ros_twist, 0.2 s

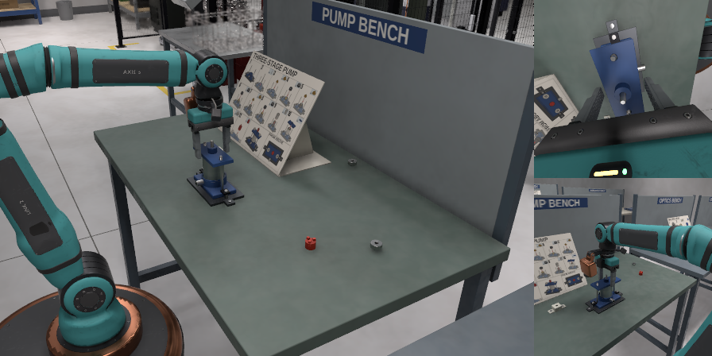R 438 -60 119, 0 0 -100, -100 9 0, 72. Camera -152 -1163 694, 51 72 -47, 82 -57 0

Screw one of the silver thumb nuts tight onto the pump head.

twist: {linear: {x: 0.007, y: -0.016, z: 0.095}, angular: {x: 0.00, y: 0.00, z: 0.00}}
gripper: {position: 0.072}
